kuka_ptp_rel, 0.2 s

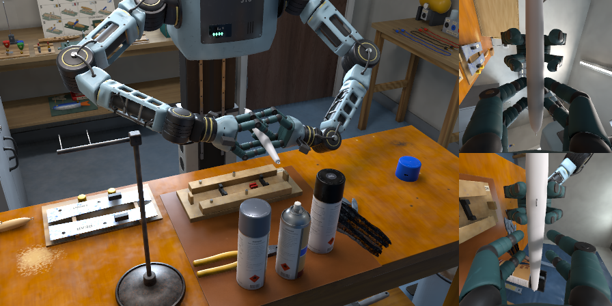R joints 55 58 -76 102 145 -40 -87, 467 -59 208, 9 95 -30, 3 30 95, 34, tips 19 -25 132, 19 25 132, -19 24 131, -19 -25 131. L joints 51 35 -92 82 15 61 -139, 406 -43 207, -9 -94 34, 4 34 94, 20, tips 19 18 131, 19 -18 131, -19 -18 131, -19 19 131. Torso joints 851. Base. Camera 1375 -523 824, -77 32 -55, 37 93 2

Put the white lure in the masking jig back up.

R: PTP_REL {A1 -0.10, A2 0.60, A3 0.29, A4 0.13, A5 0.27, A6 -0.48, A7 -0.17}
R: GRIP(33.4)
L: PTP_REL {A1 0.03, A2 0.04, A3 0.01, A4 0.05, A5 0.00, A6 -0.02, A7 0.03}
L: GRIP(4.8)
